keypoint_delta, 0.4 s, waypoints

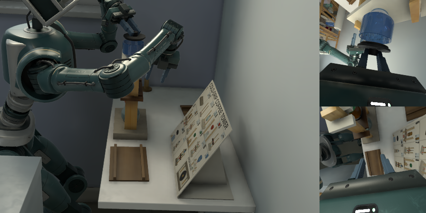R 20 576 1485, -22 92 32, 98 19 11, 45. L -71 472 1694, 61 53 -59, 69 0 72, 25. Base. Camera 890, 3 42 91, 100 -6 0

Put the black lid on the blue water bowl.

R500500500 L497502500497499496503499503
